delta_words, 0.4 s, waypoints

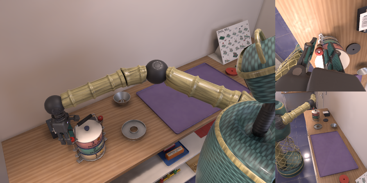R -378 877 685, 0 100 0, 3 0 100, 37. Base. Camera 1087, -2 65 76, 100 3 0

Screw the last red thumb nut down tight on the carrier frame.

R right 3 near 10 ccw 31 B500500500
